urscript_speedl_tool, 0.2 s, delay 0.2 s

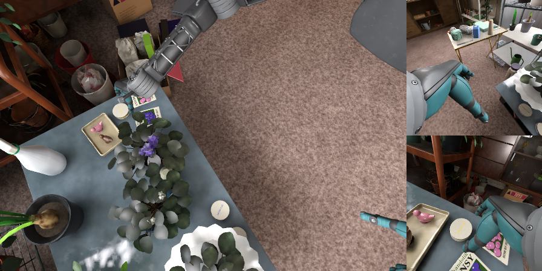R -320 807 430, -26 94 -22, -62 1 79, 57, tips 15 -2 124, 15 96 125, 6 43 74, -10 40 66. L 353 527 -49, -41 91 -1, -35 -15 93, 96, tips 15 12 123, 21 -106 124, 4 -106 125, -13 -107 122. Base. Camera 857, -1 94 34, 100 2 0

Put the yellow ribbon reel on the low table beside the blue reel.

speedl(in_tool([0.018, 0.003, 0.074, 0.00, 0.00, 0.00]), a=5) # right
rq_move(130) # right
set_thumb([0.002, 0.025, 0.004]) # right
set_index([0.003, -0.027, 0.004]) # right
set_middle([0.000, -0.002, -0.008]) # right
set_ring([0.000, 0.000, 0.000]) # right
speedl(in_tool([0.000, 0.000, 0.000, 0.00, 0.00, 0.00]), a=5) # left
rq_move(0) # left
set_thumb([0.000, 0.000, 0.000]) # left
set_index([0.000, 0.000, 0.000]) # left
set_middle([0.000, 0.000, 0.000]) # left
set_ring([0.000, 0.000, 0.000]) # left
set_base([0.000, 0.000, 0.00])
